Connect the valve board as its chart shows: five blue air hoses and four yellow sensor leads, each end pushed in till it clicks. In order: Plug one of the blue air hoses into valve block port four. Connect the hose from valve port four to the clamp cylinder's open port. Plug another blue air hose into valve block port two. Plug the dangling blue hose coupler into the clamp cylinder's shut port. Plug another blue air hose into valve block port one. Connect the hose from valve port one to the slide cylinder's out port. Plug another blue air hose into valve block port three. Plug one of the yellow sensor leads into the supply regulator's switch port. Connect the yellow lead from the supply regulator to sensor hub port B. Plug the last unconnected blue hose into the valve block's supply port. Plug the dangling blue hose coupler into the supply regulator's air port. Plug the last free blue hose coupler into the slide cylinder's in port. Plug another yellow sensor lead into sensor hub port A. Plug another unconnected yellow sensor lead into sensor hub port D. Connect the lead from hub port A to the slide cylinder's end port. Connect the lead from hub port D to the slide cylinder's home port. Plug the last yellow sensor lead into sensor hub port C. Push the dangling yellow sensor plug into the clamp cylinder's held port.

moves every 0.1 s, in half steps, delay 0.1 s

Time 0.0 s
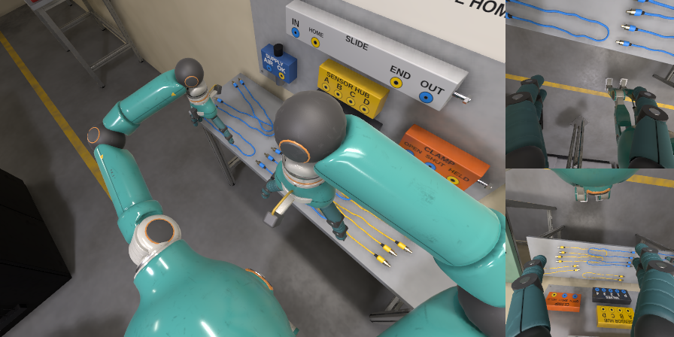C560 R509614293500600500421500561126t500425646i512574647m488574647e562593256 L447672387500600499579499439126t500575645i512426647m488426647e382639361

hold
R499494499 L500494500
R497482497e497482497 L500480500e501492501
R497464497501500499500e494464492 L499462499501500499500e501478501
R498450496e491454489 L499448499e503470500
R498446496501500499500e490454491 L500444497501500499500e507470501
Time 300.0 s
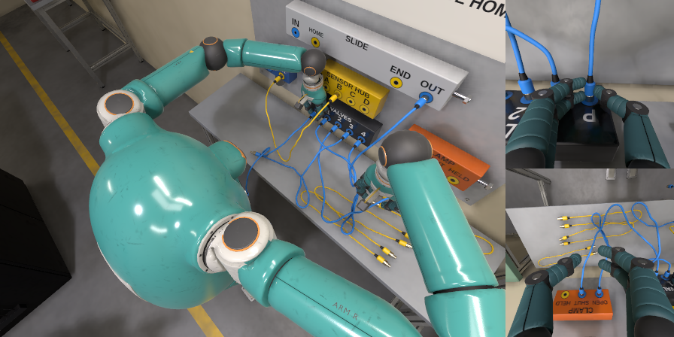C560 R555655313509599508432500573024t500479645i512520646m488520646e547598234 L531692412507600506433500574008t500513644i512487646m488488646e454631427

hold
hold
hold
hold
hold
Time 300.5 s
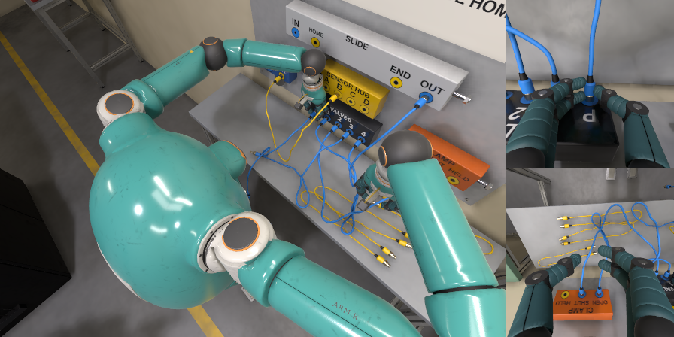C560 R555655313509599508432500573024t500479645i512520646m488520646e547598234 L531692412507600506433500574008t500513644i512487646m488488646e454631427

hold
hold
hold
L499502499t500473484i500522489m500523488
L499500499t500488494i500510496m500510496
L488486489t500501500i500499500m500499500
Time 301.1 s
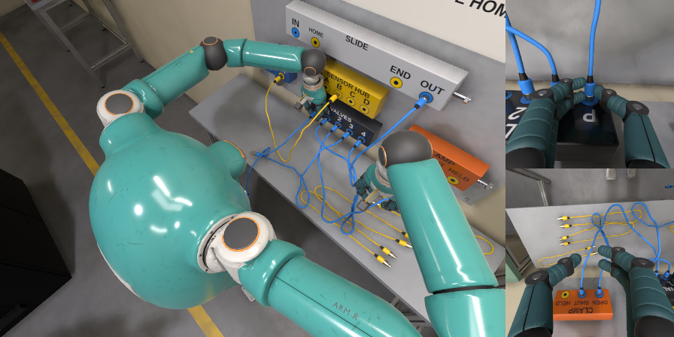C560 R555655313509599508432500573024t500479645i512520646m488520646e547598234 L531692412507600506433500574008t500513644i512487646m488488646e454631427

L472470480t500502500i500498500m500498500
L447454478t500504500i500496500m500497500
L427448485499496501500t500506501i500494501m500494501
L416454491495486506500t500509501i500491500m500490500
L412466493489478512500t500508501
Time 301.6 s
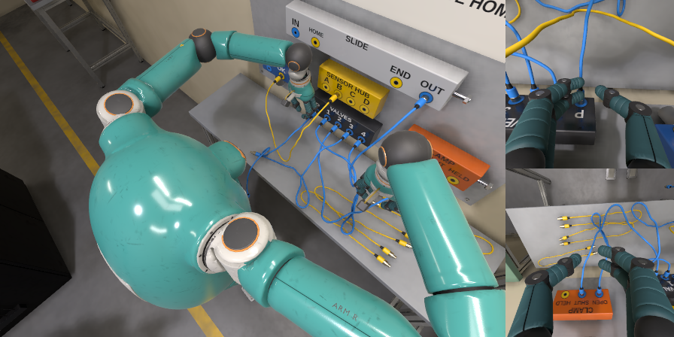C560 R555655313509599508432500573024t500479645i512520646m488520646e547597234 L516681408505600505430500571019t500518645i512482646m488482647e444626435

L420480492487474515500i500494500m500494500
L430492491484470515500
L437500489482468514500t500502500e460502517
L439506487482468514500e457504518
L441508487481468512500
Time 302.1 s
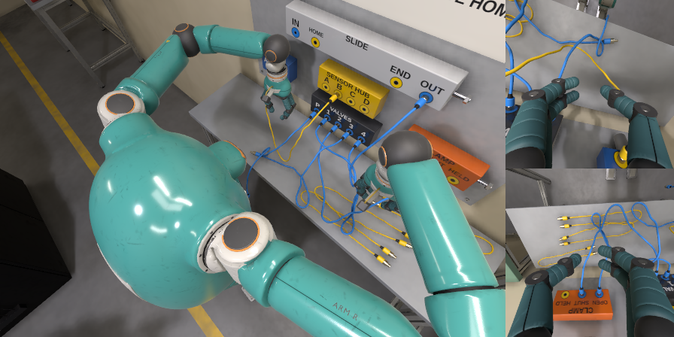C560 R555655313509599508432500573024t500479645i512520646m488520646e547598234 L496679405493599491413499549031t500525645i512476646m488477647e432626441

L440512486482468511500
L440512486481468509500
L440512486481468509500
L440512486480468507500
L440514486479468505500
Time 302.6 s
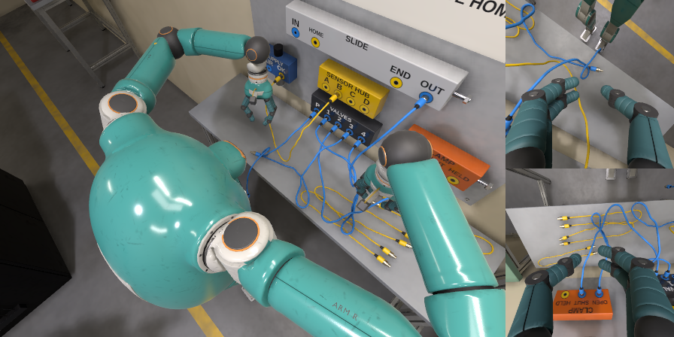C560 R555655313509599508432500573024t500479645i512520646m488520646e547598234 L480682401491596472402497521031t500525645i512476646m488477647e416630445

L440514486479470505500
L440512486479470505500
L440514486479468502500
L440516486480468501500
L441520484479470500500
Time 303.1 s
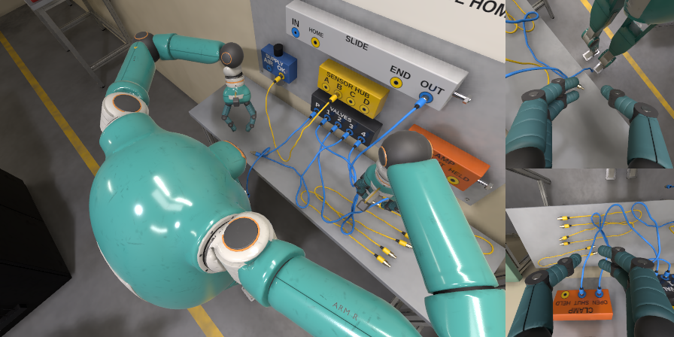C560 R555655313509599508432500573024t500479645i512520646m488520646e547598234 L465685397498589454400496495031t500525645i512476646m488477647e397632446

L444526484479470500500
L446534486479468497500e411482476
L451540485480468495500
L458546486480470495500
L464550489481470494500
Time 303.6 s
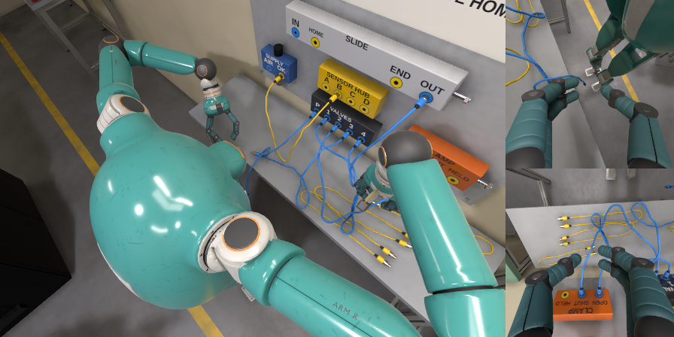C560 R555655313509599508432500573024t500479645i512520646m488520646e547598234 L451693393516578440406494467031t500525645i512476646m488477647e373629440

L470556489480468492500
L477560487481470491500
L483562489481470491500
L484562491483468489500
L484564491484468488500
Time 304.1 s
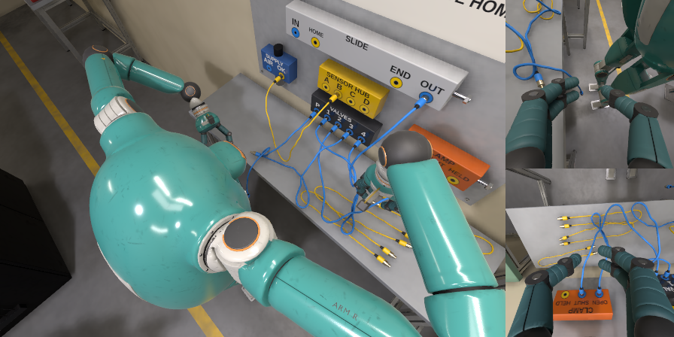C560 R555655313509599508432500573024t500479645i512520646m488520646e547598234 L445710389542563435420492440031t500525645i512476646m488477647e358632433

L484562488484468488500
L484562488485468487500
L484564488488470486500
L484564488487470485500
L485562487487468485500e446590408
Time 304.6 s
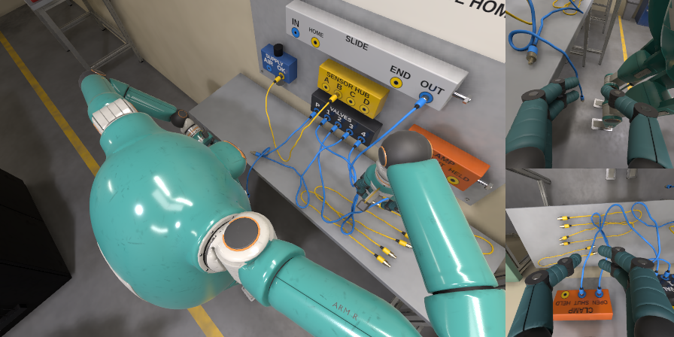C560 R555655313509599508432500573024t500479645i512520646m488520646e547598234 L441727387567547443440490421031t500525645i512476646m488477647e346649421

L485564487488468484500e445598382
L484562488491468483500e459596370
L482564487491468483500e472590361
L485566487492468482500e492584363
L487574485492468482500e516584363
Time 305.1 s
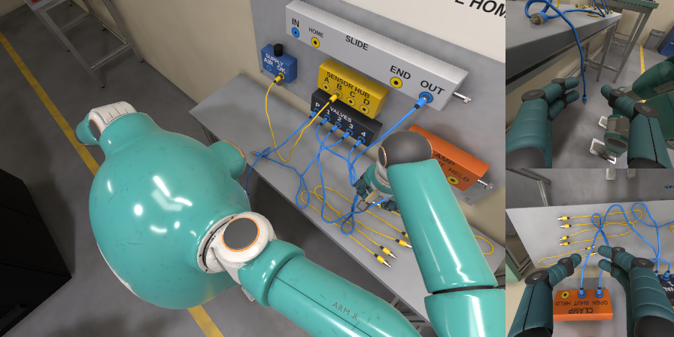C560 R555655313509599508432500573024t500479645i512520646m488520646e547598234 L437744384588530463465489407031t500525645i512476646m488477647e336674386

L489584482494472483500e540580382
L502594480497480489500
L519598479498488493500e578572447
L537586480e581562471
L550568483e573548494
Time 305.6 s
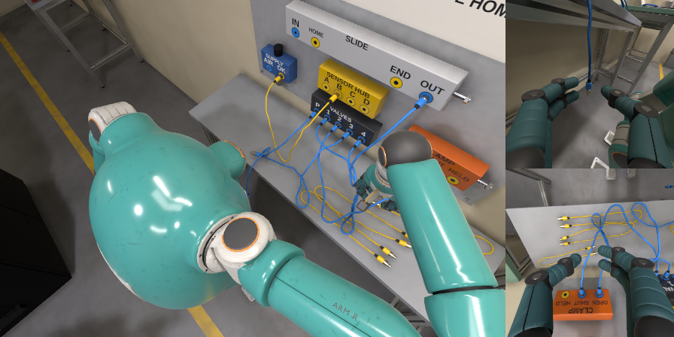C560 R555655313509599508432500573024t500479645i512520646m488520646e547598234 L440768379596519477479488403031t500525645i512476646m488477647e353694365

L546546491e555532504
L531530493e536518503
L517516496e517508502
L507506498e507502501
hold
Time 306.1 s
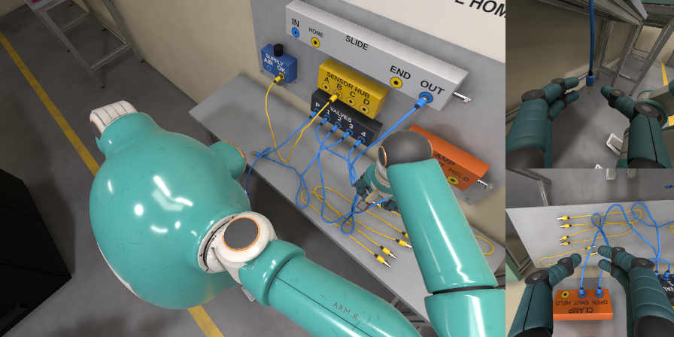C560 R555655313509599508432500573024t500479645i512520646m488520646e547598234 L448775377595519477479489403031t500525645i512476646m488477647e362699366

hold
hold
hold
L511506497501500501500t500497500i500503500m500502500
L524510492503500503500t500493498i500505499m500506498
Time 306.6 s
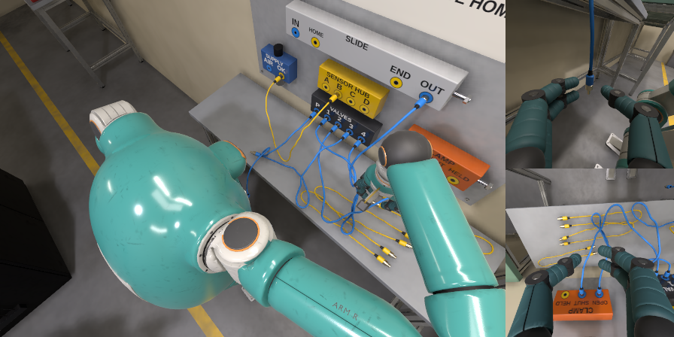C560 R555655313509599508432500573024t500479645i512520646m488520646e547598234 L449775377595520477479489403031t500525645i512477646m488477647e363700366

L531512490503500503500t500498500i500502500m500502500
L531510493503500503500t500492497i500506498m500507498
L528508493t500482494i500514496m500514496
L525506493t500497500i500502500m500502500
L517504496t500507503i500495502m500495502
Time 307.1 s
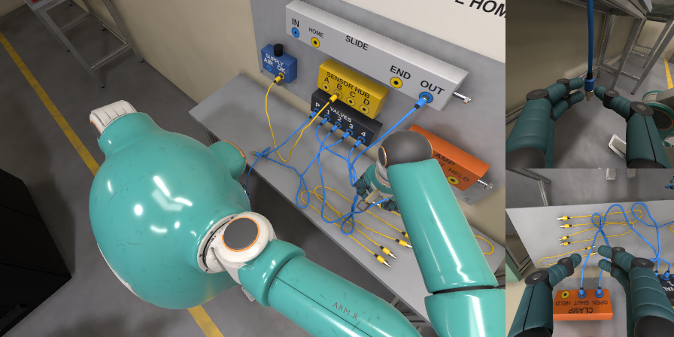C560 R555655313509599508432500573024t500479645i512520646m488520646e547598234 L456778374595522477479490403005t500510641i512488644m488488644e368702365

L508502500
hold
hold
hold
Lm500499500
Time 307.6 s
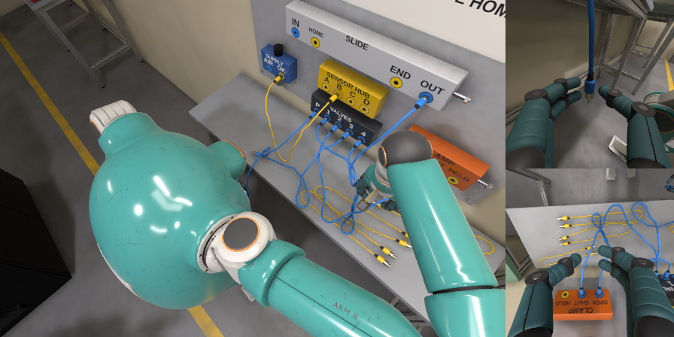C560 R555655313509599508432500573024t500479645i512520646m488520646e547598234 L457778374595522477479490403025t500522645i512479646m488480647e369702365

hold
hold
hold
hold
hold
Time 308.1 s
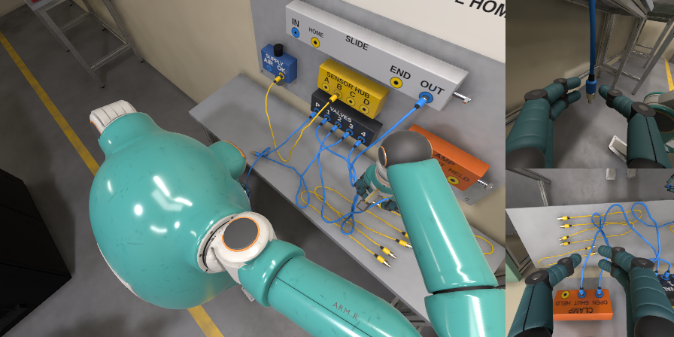C560 R555655313509599508432500573024t500479645i512520646m488520646e547598234 L457778374595522477479490403025t500522645i512479646m488479647e369702365

hold
hold
hold
hold
hold
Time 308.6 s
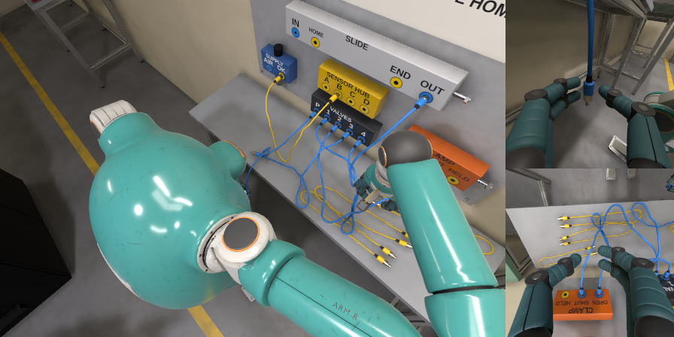C560 R555655313509599508432500573024t500479645i512520646m488520646e547598234 L457778374595522477479490403025t500522645i512479646m488479647e369702365

hold
L500498500t500496500i500504500m500504500
Lm500505500
Lt500495500i500504500
Lt500495500i500504500m500505500
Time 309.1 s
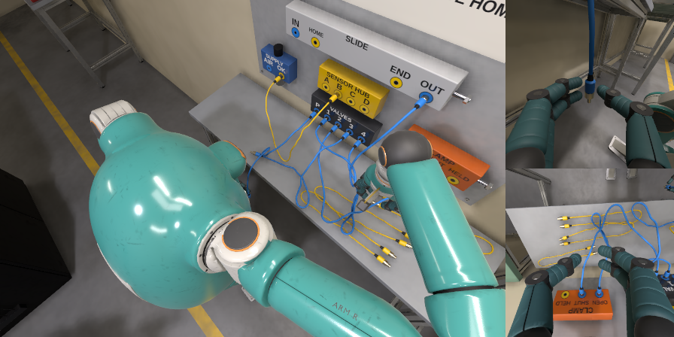C560 R555655313509599508432500573024t500479645i512520646m488520646e547598234 L457778374595522477479491403018t500518645i512482646m488483647e369702365

Lt500496500i500504500m500505500
Lt500495500i500504500m500505500
Lt500495500i500504500m500505500
Li500505500m500505500
Lt500495500m500505500
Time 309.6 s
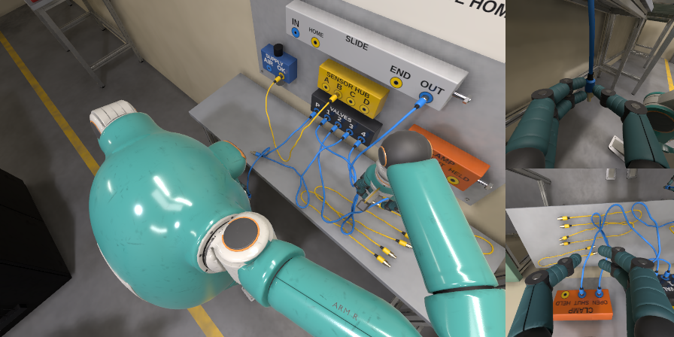C560 R555655313509599508432500573024t500479645i512520646m488520646e547598234 L457778374595522477479490403005t500511645i512488646m488490647e369702365

Lt500495500i500505500m500505500
Li500505500m500505500
Lt500497500i500505500
Lt500497499i500503499m500503499
Lt500488494i500509496m500510495
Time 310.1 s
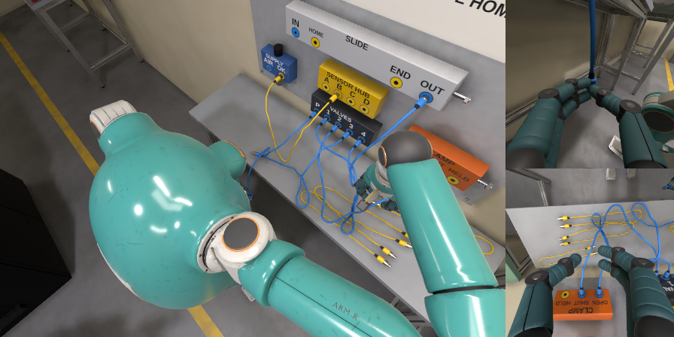C560 R555655313509599508432500573024t500479645i512520646m488520646e547598234 L457778374595522477479490403000t500506645i512494646m488495647e369702365

Lt500480489i500514493m500516492
Lt500479487i500516492m500517491
L499498501t500481489
L500494500
L499488499i500513493
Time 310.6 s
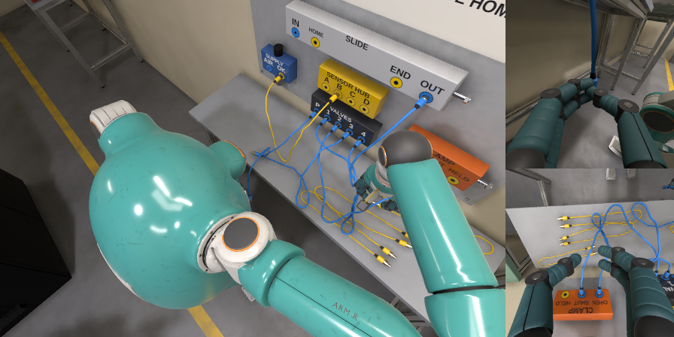C560 R555655313509599508432500573024t500479645i512520646m488520646e547598234 L457777374595522477479491403000t500501643i512497645m488498645e368702365

L497482497
L496482496
L497486497
L497492497
Lt500485491i500512494m500514493
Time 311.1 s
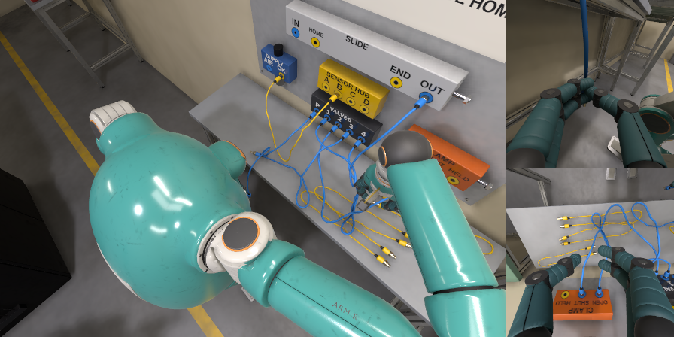C560 R555655313509599508432500573024t500479645i512520646m488520646e547598234 L456774374595522477479490403000t500501643i512497645m488498645e364700363

Lt500491495i500506497m500508496
Lt500498498i500501499m500503498
Lt500502501i500497501m500499501
Lt500502500
hold
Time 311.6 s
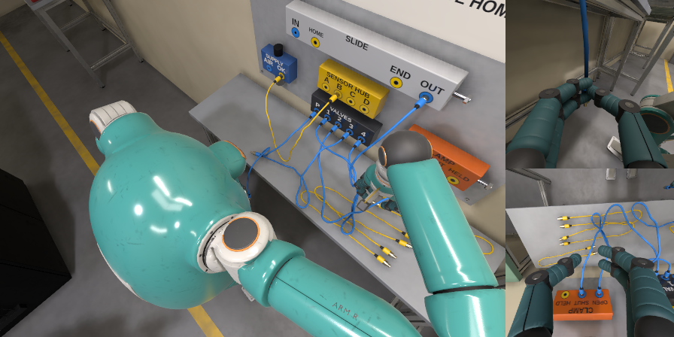C560 R555655313509599508432500573024t500479645i512520646m488520646e547598234 L456773373595522477479490403000t500504644i512495646m488496646e364700363

Lm500501499
hold
L497500500
L494498500i500501500
L493498502t500502500i500498500m500498500
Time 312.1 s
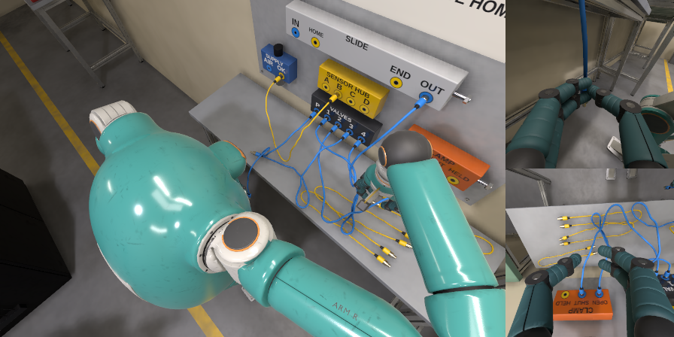C560 R555655313509599508432500573024t500479645i512520646m488520646e547598234 L456773373595522477479490403000t500504644i512495646m488496646e363700363

Lt500510501i500492501m500490501
Lt500518501i500485501m500483501
Lt500517501i500485501m500483501
hold
hold
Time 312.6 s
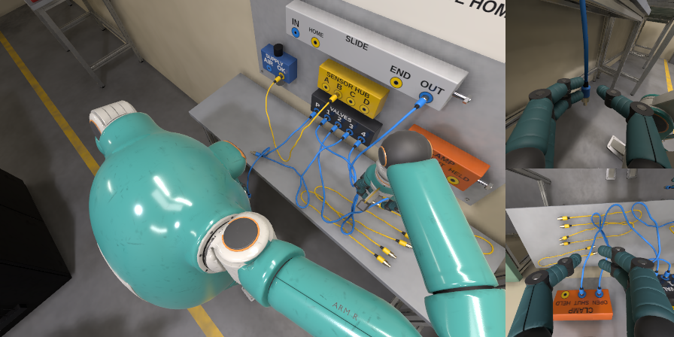C560 R555655313509599508432500573024t500479645i512520646m488520646e547598234 L455773374595522477479490403025t500522645i512480647m488480647e363700363

hold
Lt500500501
L503506500
L507516501
L511520502m500501500e522510512
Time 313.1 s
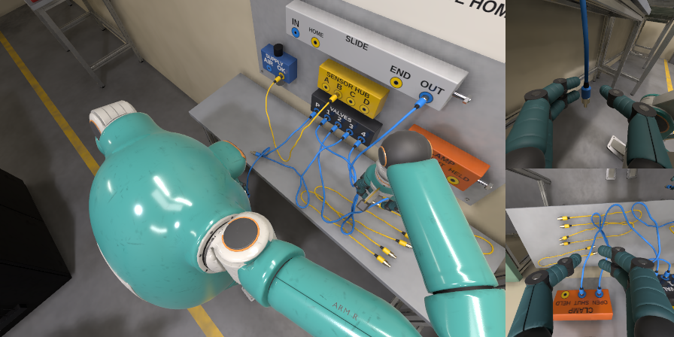C560 R555655313509599508432500573024t500479645i512520646m488520646e547598234 L456775374595522477479491403028t500523646i512478647m488477647e365701364

L511522502
L510518501
hold
hold
hold
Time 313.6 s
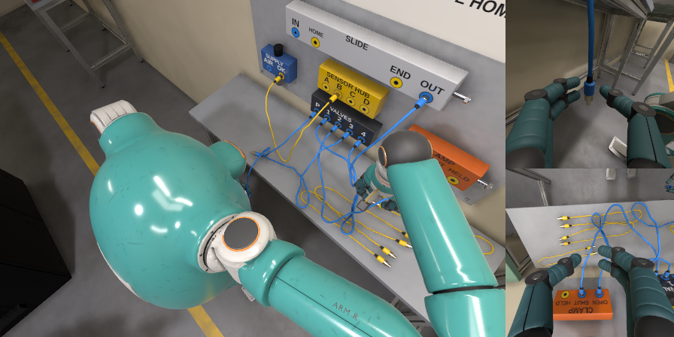C560 R555655313509599508432500573024t500479645i512520646m488520646e547598234 L458778374595522477479490403028t500523646i512478647m488478647e369702365

L503502500
L507504501
L506504500
hold
L500500500
Lt500495500i500505500m500505500
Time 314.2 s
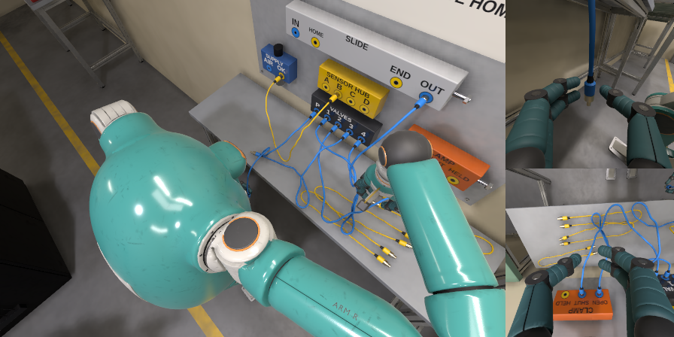C560 R555655313509599508432500573024t500479645i512520646m488520646e547598234 L459779374595522477479490403028t500523646i512478647m488478647e370703365

Lt500494500i500506500m500506500
Lt500494500m500506500
Lt500494500i500506500m500506500
Lt500494500i500506500m500506500
Lt500494500i500506500m500506500
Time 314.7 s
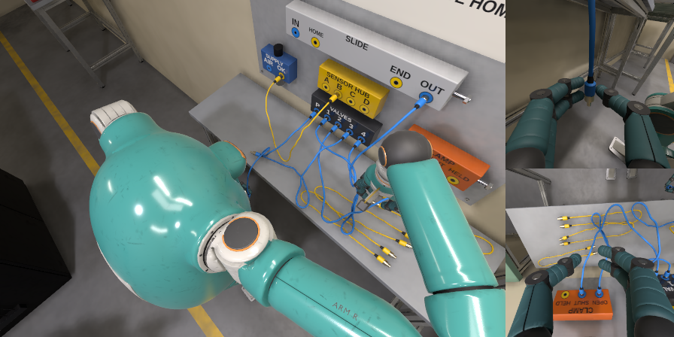C560 R555655313509599508432500573024t500479645i512520646m488520646e547598234 L459779374595522477479490403013t500516646i512485647m488485647e370703365

Lt500495498i500504498m500504498
Lt500486493i500510495m500510495
Lt500478488i500516492m500517492
Lt500476487i500518492m500519491
hold
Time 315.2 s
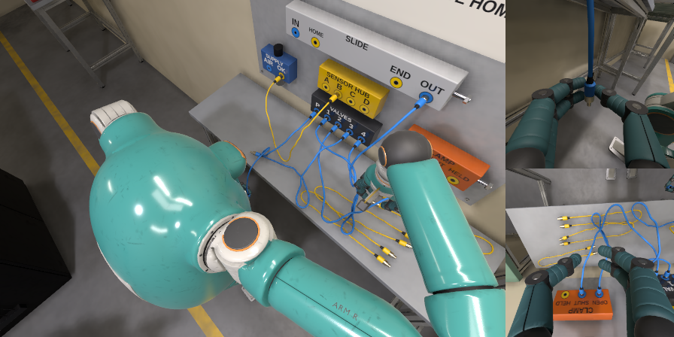C560 R555655313509599508432500573024t500479645i512520646m488520646e547598234 L459779374595522477479490403009t500513645i512487646m488487647e370703365

L500496500
L500490500t500478489
L497486497
L497484494
L497488494
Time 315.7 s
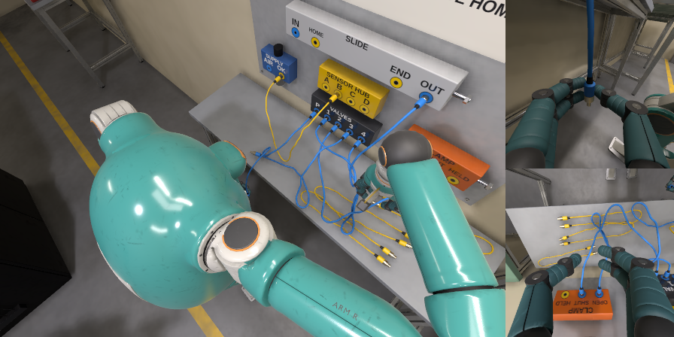C560 R555655313509599508432500573024t500479645i512520646m488520646e547598234 L459776373595522477479490403009t500513645i512487646m488487647e367702364

hold
L500498500
hold
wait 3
L485484505t500477488i500519492m500520491
L468468511
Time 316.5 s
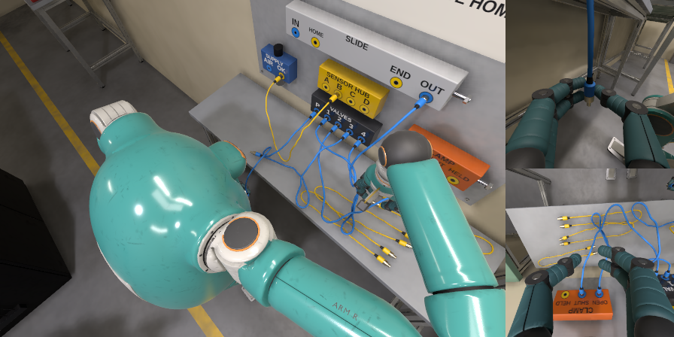C560 R555655313509599508432500573024t500479645i512520646m488520646e547598234 L458775373595522477479490403009t500513645i512487646m488487647e364701364

L453454516
L443440521
L440436524e427452512
L441434530
L445432534501504501500
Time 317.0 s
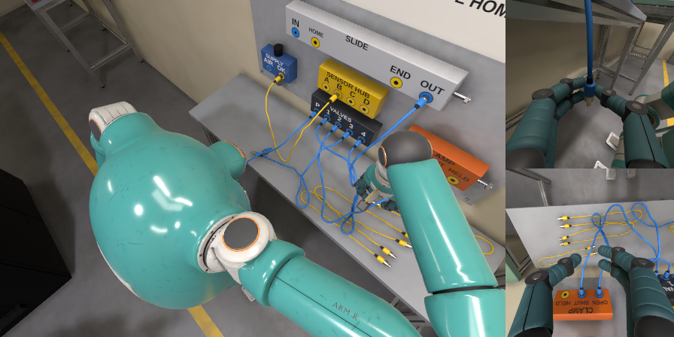C560 R555655313509599508432500573024t500479645i512520646m488520646e547598234 L446762378595523477479491403009t500513645i512487646m488487647e350692365

L449432538502510504500
L457432544503518508500
L464436548505526515500
L472442545506530517500
L477446544508530518500e488430600
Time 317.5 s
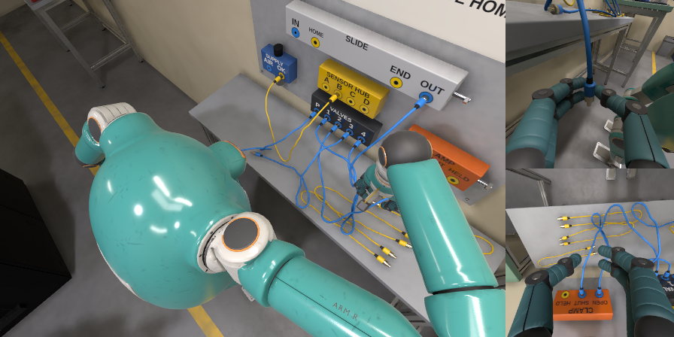C560 R555655313509599508432500573024t500479645i512520646m488520646e547598234 L433744389589531466467491406009t500513645i512487646m488487647e335675379

L479450543509532517500e497428598
L482450543509532517500
L481452542512532516500
L481452542513532515500
L484452542513530515500
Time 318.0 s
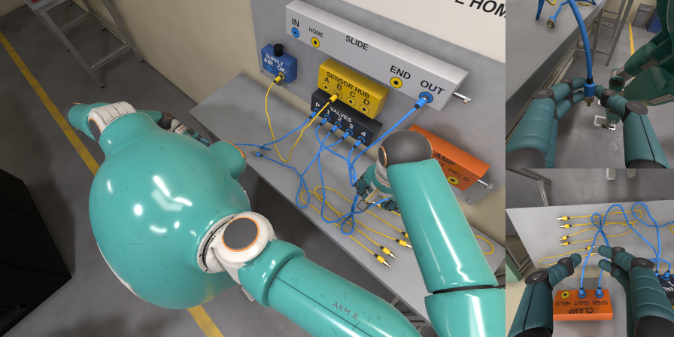C560 R555655313509599508432500573024t500479645i512520646m488520646e547597234 L426730401567550445440493420009t500513645i512487646m488487647e336652408

L484450542513530515500i500520491m500521490
L485450543515532513500
L489452544516532512500
L497452548516532512500
L502454548516532512500
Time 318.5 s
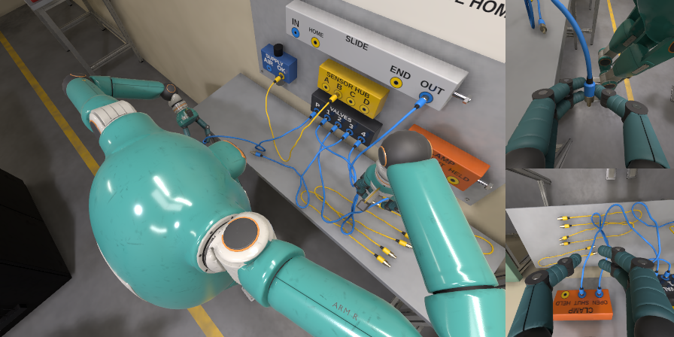C560 R555655313509599508432500573024t500479645i512520646m488520646e547597234 L422717413542566437420494440009t500513645i512487646m488487646e343638421

L507456549517532511500
L514458550519532509500
L521460551520532508500
L525464550519532506500
L529468548520532505500
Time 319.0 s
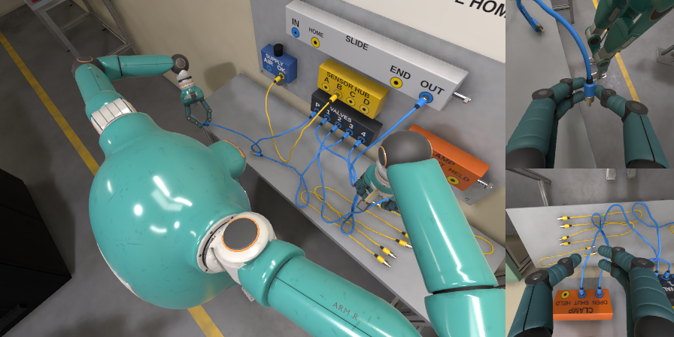C560 R555655313509599508432500573024t500479645i512520646m488520646e547597234 L425706427517579441406495465009t500513645i512487646m488487646e353635430

L532470548520532505500
L535470548520530502500
L536470549520530502500
L536472546521532500500
L536472546521532500500
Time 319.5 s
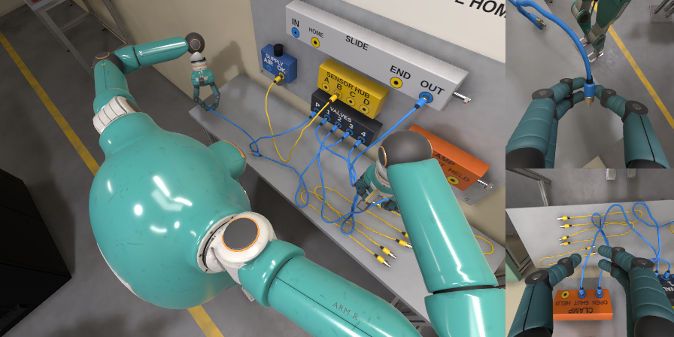C560 R555655313509599508432500573024t500479645i512520646m488520646e547597234 L434698440499589455400496493009t500513645i512487646m488487646e367639437

L539470543521532498500
L542470541521532498500
L544470535521532498500
L549468529521532495500e543482518
L553468519521532492500e539470517
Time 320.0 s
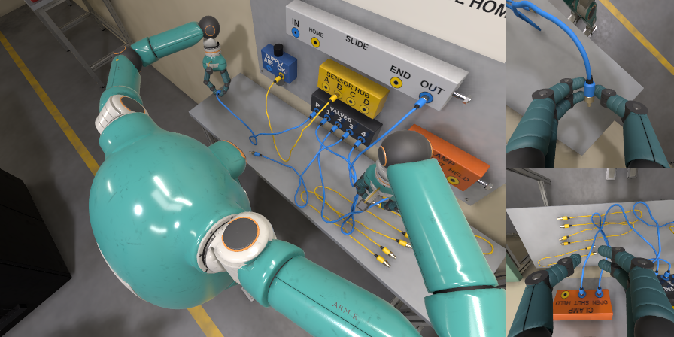C560 R555655313509599508432500573024t500479645i512520646m488520646e547598234 L445690452491596475403497523009t500513645i512487646m488487646e381638442

L556468510519532491500
L555468502519530491500
L556470495518530492500
L557472487518532489500
L559474480516532488500
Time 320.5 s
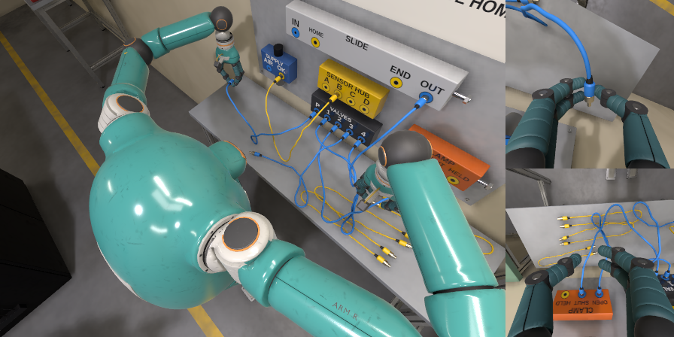C560 R555655313509599508432500573024t500479645i512520646m488520646e547598234 L459682453494600493412498547009t500513645i512487646m488487646e389635444

L560474479515532487500
L563474481515530487500
L570478485512526487500
L573484494509522490500
L558496507505514494500
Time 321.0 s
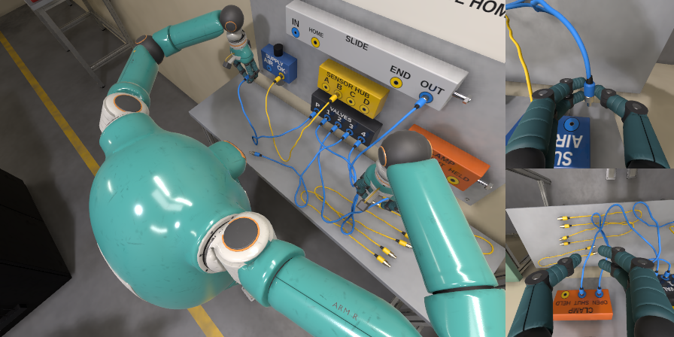C560 R555655313509599508432500573024t500479645i512520646m488520646e547598234 L478675449507599508430500572009t500513645i512487646m488487646e403635445

L533506517
L515508513
L505504507501500499500
hold
L500500500
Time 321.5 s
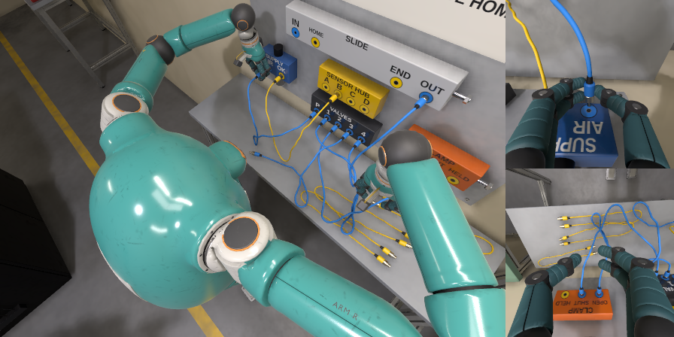C560 R555655313509599508432500573024t500479645i512520646m488520646e547598234 L485676451509599509433500574009t500513645i512487646m488487646e407636445

hold
hold
L506500505500502500500
L510500509
L512502511
L509502508
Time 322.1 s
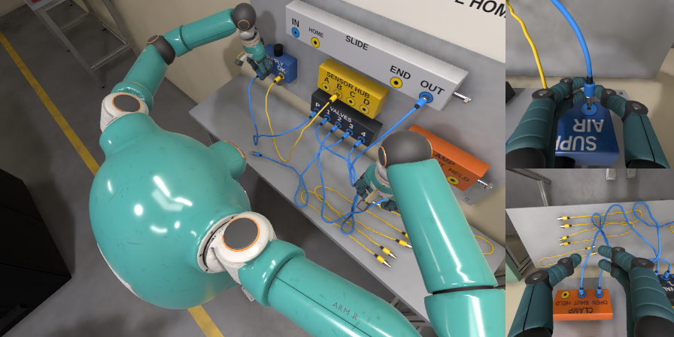C560 R555655313509599508432500573024t500479645i512520646m488520646e547598234 L486676452510599509434499575009t500513645i512487646m488487646e408636445

L507504507
L507504507
L507502507
L507500507
hold
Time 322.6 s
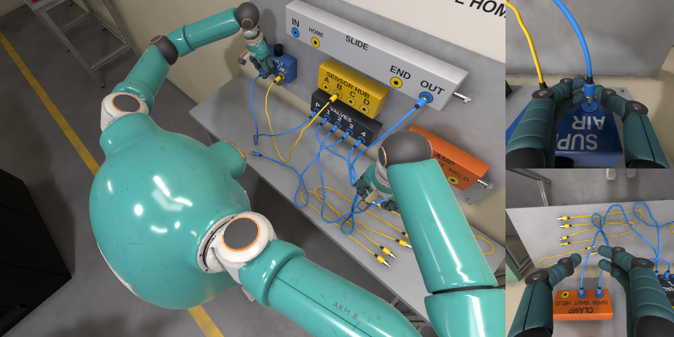C560 R555655313509599508432500573024t500479645i512520646m488520646e547598234 L489677454509599509434499575009t500513645i512487646m488487646e411636445

hold
L503500503
hold
Lt500473485i500524488m500524488
L507500507t500469481i500528485m500527486
L512500511t500468480m500528485
L518500516
L519500518
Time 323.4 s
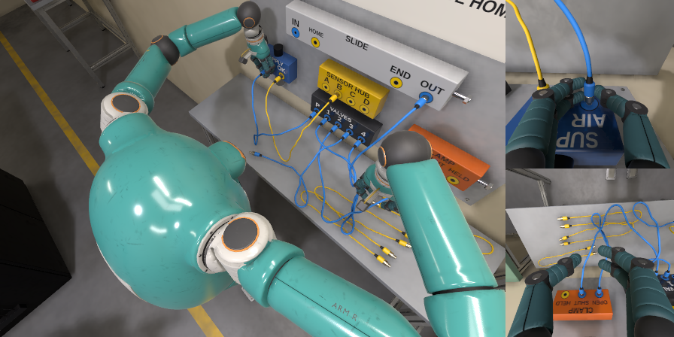C560 R555655313509599508432500573024t500479645i512520646m488520646e547598234 L490677455509599509434499575008t500513645i512487646m488487646e412636445

L521498519
L521500519t500467479i500527486m500527486
L519500518
hold
L519502518
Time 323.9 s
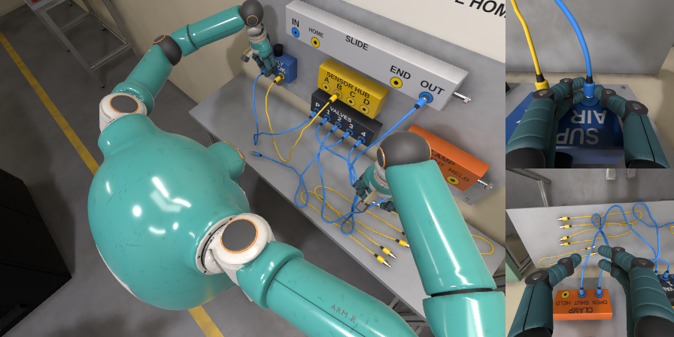C560 R554655313510599509432500573024t500479645i512520646m488520646e547598234 L491677456508599508434499576008t500513645i512487646m488487646e414636444

hold
L512502511
L506502505
L500500500
L498500496
L498500496500500500500
